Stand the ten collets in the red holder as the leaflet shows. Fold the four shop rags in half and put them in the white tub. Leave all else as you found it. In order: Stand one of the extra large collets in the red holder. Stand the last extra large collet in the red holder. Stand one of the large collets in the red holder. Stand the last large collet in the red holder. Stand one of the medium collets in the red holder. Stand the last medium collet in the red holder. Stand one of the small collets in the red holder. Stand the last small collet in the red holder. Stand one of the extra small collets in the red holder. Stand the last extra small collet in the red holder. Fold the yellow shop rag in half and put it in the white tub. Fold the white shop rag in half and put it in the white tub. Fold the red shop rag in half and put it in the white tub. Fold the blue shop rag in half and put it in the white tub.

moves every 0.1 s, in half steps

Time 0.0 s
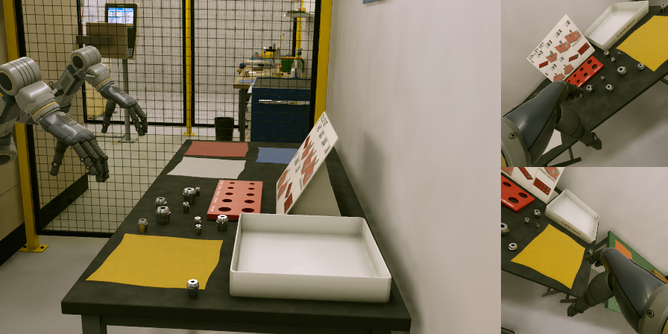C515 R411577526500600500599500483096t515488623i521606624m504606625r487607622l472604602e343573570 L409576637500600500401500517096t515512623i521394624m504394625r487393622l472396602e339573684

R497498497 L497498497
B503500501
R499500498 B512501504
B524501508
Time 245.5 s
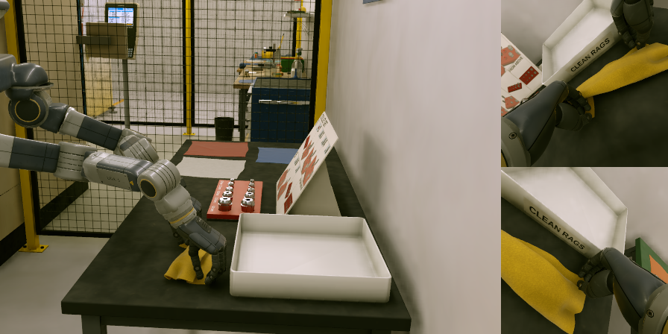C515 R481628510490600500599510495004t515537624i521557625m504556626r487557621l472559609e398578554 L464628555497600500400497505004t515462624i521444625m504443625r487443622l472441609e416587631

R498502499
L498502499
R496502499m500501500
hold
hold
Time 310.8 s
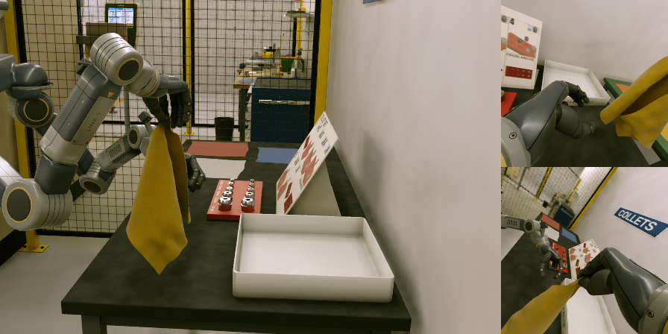C515 R461546519515591539533458585000t514544624i522550626m505548626r488547622l472549610e408576473 L463592555506551414401510499041t515481624i524426625m506426625r490460566l479461560e385615644

hold
hold
hold
hold
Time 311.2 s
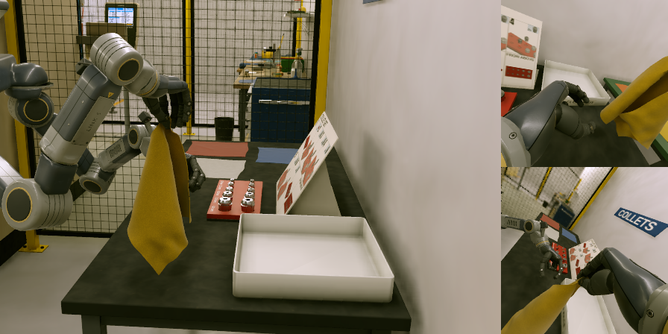C515 R461546519515591539533458585000t514544624i522550626m505548626r488547622l472549610e408576473 L463592555506551414401510499041t515481624i524426625m506426625r490460566l479461560e385615644

hold
hold
hold
hold
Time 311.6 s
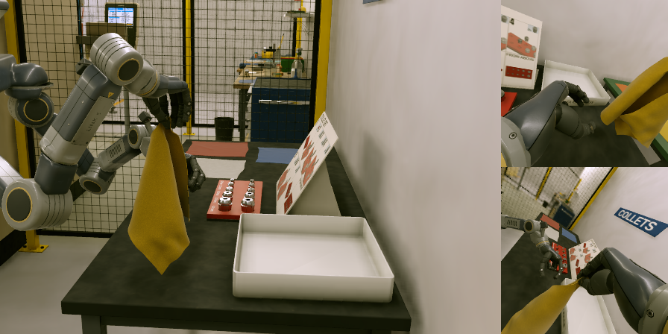C515 R461546519515591539533458585000t514544624i522550626m505548626r488547622l472549610e408576473 L463592555506551414401510499041t515481624i524426625m506426625r490460566l479461560e385615644

hold
hold
hold
hold
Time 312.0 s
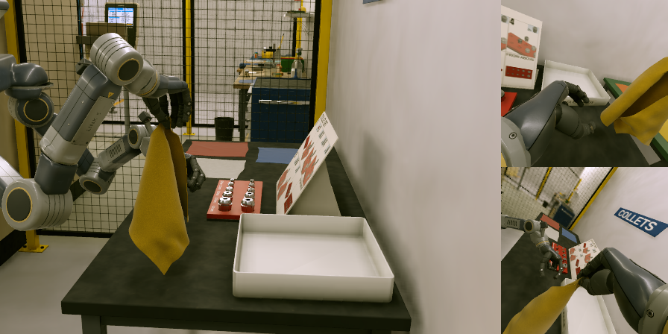C515 R461546519515591539533458585000t514544624i522550626m505548626r488547622l472549610e408576473 L463592555506551414401510499041t515481624i524426625m506426625r490460566l479461560e385615644

hold
hold
hold
hold
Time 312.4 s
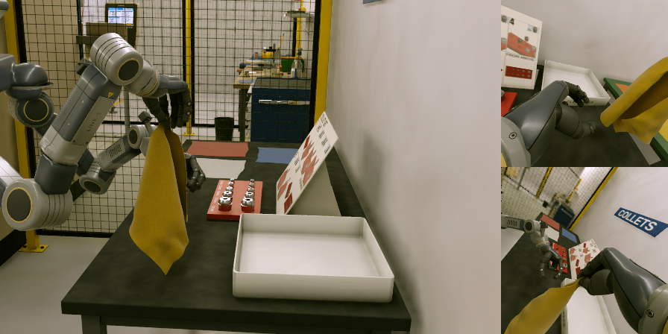C515 R461546519515591539533458585000t514544624i522550626m505548626r488547622l472549610e408576473 L463592555506551414401510499041t515481624i524426625m506426625r490460566l479461560e385615644

hold
hold
hold
hold
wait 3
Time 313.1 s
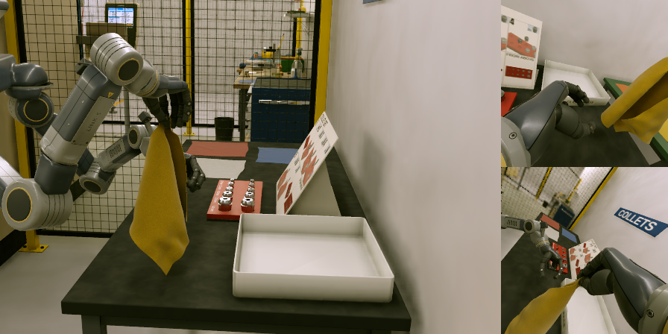C515 R461546519515591539533458585000t514544624i522550626m505548626r488547622l472549610e408576473 L463592555506551414401510499041t515481624i524426625m506426625r490460566l479461560e385615644

hold
hold
hold
hold
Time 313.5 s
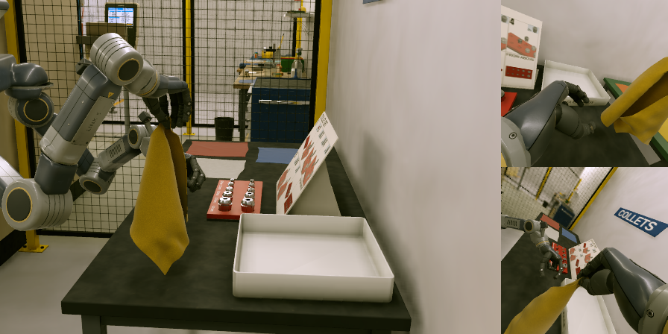C515 R461546519515591539533458585000t514544624i522550626m505548626r488547622l472549610e408576473 L463592555506551414401510499041t515481624i524426625m506426625r490460566l479461560e385615644

hold
hold
hold
hold
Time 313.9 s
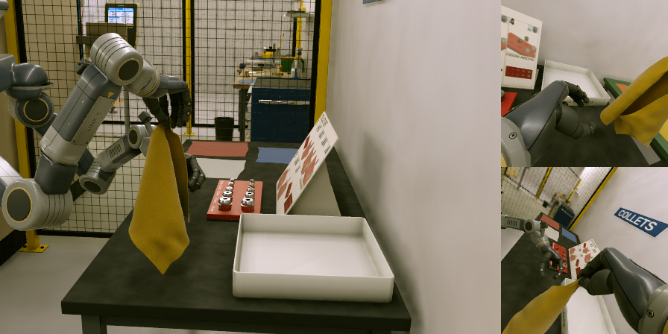C515 R461546519515591539533458585000t514544624i522550626m505548626r488547622l472549610e408576473 L463592555506551414401510499041t515481624i524426625m506426625r490460566l479461560e385615644

hold
hold
hold
hold
